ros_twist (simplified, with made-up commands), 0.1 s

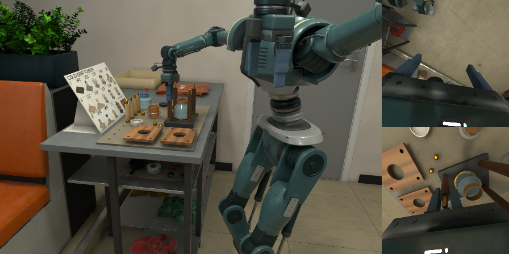R 341 -415 153, 0 1 -100, -51 -86 -1, 21. L 290 420 413, 0 0 -100, 0 100 0, 110. Base. Camera 603 1025 534, -23 -91 -34, -97 24 2

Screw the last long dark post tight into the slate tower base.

right_twist: {linear: {x: -0.008, y: -0.005, z: 0.000}, angular: {x: 0.00, y: -0.02, z: -2.20}}
right_gripper: {position: 0.000}
left_twist: {linear: {x: 0.000, y: 0.000, z: 0.000}, angular: {x: 0.00, y: 0.00, z: 0.00}}
left_gripper: {position: 0.110}
cmd_vel: {linear: {x: 0.000, y: 0.000}, angular: {z: 0.00}}
